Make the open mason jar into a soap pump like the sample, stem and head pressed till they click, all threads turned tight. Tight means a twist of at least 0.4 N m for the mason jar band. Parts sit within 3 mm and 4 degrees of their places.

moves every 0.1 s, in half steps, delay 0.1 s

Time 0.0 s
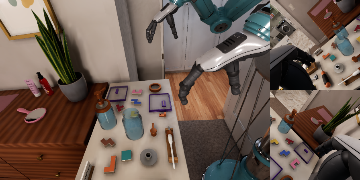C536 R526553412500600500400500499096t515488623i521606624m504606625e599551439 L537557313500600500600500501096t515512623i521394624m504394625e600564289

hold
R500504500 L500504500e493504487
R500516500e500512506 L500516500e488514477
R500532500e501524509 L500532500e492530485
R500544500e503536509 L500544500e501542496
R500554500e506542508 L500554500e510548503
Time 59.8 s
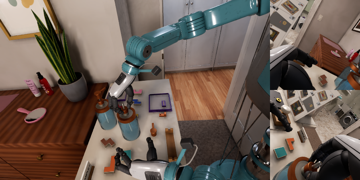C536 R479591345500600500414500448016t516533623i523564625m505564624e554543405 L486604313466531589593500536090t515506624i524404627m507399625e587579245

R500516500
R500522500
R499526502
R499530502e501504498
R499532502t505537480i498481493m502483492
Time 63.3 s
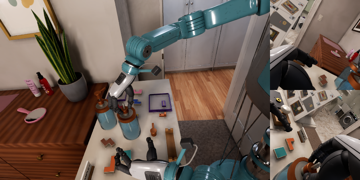C536 R479591345500600500414500448025t516528624i524567626m506567625e554542405 L486604313466531589593500536090t515506624i524404627m507399625e587579245

Rt499491500
Rt499491500i500504500
Rt500496500
Rt500499500
Rt500502500
R502482501t500501500i499502500m500502500
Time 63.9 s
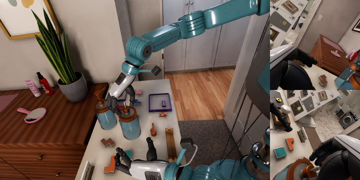C536 R479591345500600500414500448039t515518624i524573626m506573625e554542405 L486604313466531589593500536090t515506624i524404627m507399625e587579245

R500448500
R511438485
R529462459504502501500
R549502448507502504500
R565538457509502505500
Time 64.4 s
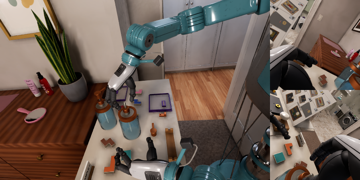C536 R482581341499600501414500449040t515519624i523574626m506575625e553538405 L486604313466531589593500536090t515506624i524404627m507399625e587579245

R571566480511502505500e509532518
R566578504513502506500e513534527
R556584521513502506500e516538530
R546588529513502506500
R532586525511502505500
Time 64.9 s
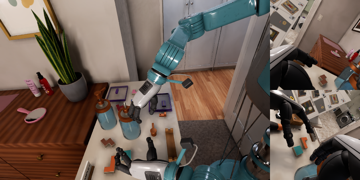C536 R498598338493599511413500451040t515519624i523574626m506575625e556546410 L486604313466531589593500536090t515506624i524404627m507399625e587579245

R518576516509502505500
R508552507
R502524501502500501500
R500506500
hold
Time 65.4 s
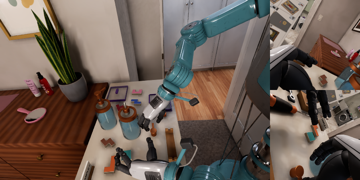C536 R503614342490598518412500452040t515519624i523574626m506575625e559555411 L486604312466531589593500536090t515506624i524404627m507399625e587579245

hold
hold
hold
R497500501
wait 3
R503516499500504500500
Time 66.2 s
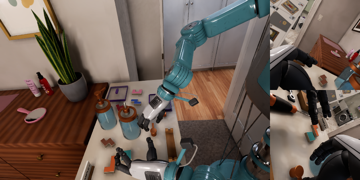C536 R502614342490598518412500452040t515519624i523574626m506575625e559555411 L486604313466531589593500536090t515506624i524404627m507399625e587579245

R503530497500508500500
R503538497500508500500
R503536499500506500500t500503500i500497500m500498500
R503532499t500508500i500491500m500492500
R501526498t500512500i500488500m500489500e502506492
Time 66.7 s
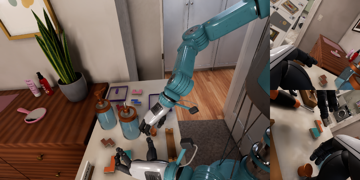C536 R503623342491598518410500457035t515522624i523572626m506572625e561559408 L486604313466531589593500536090t515506624i524404627m507399625e587579245

R500518500t500511500i500489500m500489500
R500510500t500503499i500498499m500499499
Rt500506498i500497499m500498499
Rt501509497i500497498m500498498
hold
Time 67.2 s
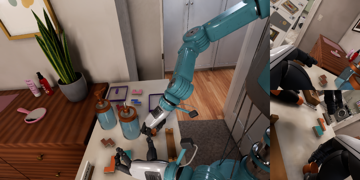C536 R503625342491598518410500457019t515531623i524564625m506565624e561560407 L486604313466531589593500536090t515506624i524404627m507399625e587579245

Ri499495499m500496499
hold
hold
R500474500
R497444501
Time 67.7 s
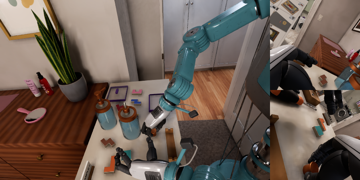C536 R503623342491598518410500457018t515531623i523563625m506564625e561559408 L486604312466531589593500536090t515506624i524404627m507399625e587579245

R494416500500498500500
R491400501500496500500e480448517
R483392501500494500500
R476392503500494500500
R465394504500494500500
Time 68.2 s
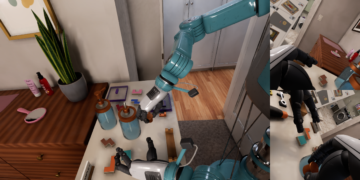C536 R500600342490598518411500454018t515531623i523563625m506564624e557549411 L486604312466531589593500536090t515506624i524404627m507399625e587579245

R456398507
R441410507500496500500
R431424508500494500500
R428452509e487460467
R435480507500498500500
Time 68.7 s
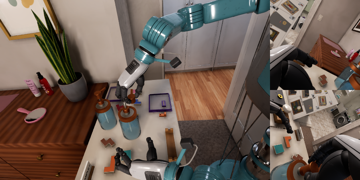C536 R484576344490598517414500450018t515531623i523563625m506564624e553534407 L486604312466531589593500536090t515506624i524404627m507399625e587579245

R461496505
R487498502
hold
hold
R503512505496498501500t501510498i499494498m500495498
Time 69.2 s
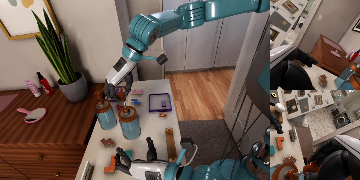C536 R479575345490598517414500449018t515531623i523563625m506564624e552533404 L486604313466531589593500536090t515506624i524404627m507399625e587579245

R506522508491498501500t501516495i499491497m500492497
R504522508494500500500
R501518503t502517495i499491497m500491497
R501514498
R501514498
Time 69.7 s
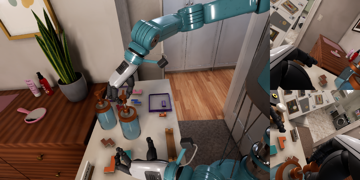C536 R480580346489599513414498449016t515532624i524562625m506563625e553536407 L486604312466531589593500536090t515506624i524404627m507399625e587579245

R499512502t501514496i499492498m499493497
R499514502t501512497i499494499m499494498
Rt501514496i498493498m500493497
Rt502516495i498492498m500492497
R499510502t502517494i498492497
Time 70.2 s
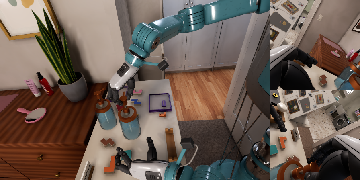C536 R480581346489599513414497449016t515531624i524562625m506563624e553537407 L486604312466531589593500536090t515506624i524404627m507399625e587579245

hold
Rt502521493i499490497m500490496
Rt504533486i498484494m499484493
R499510502t505536483i497482493m499483492
R499514502t505537482i496481492m499482491
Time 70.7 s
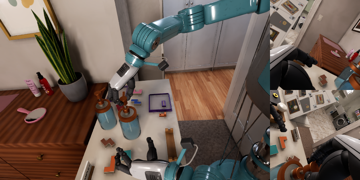C536 R480581346489599513414497449015t515532624i524561625m506562624e553537407 L486604313466531589593500536090t515506624i524404627m507399625e587579245

R499518502
R497518501
R497522503t505535483i498482493m499483492
R499524504t504533485m499484493
R499526504t503531486i498484494m500485493
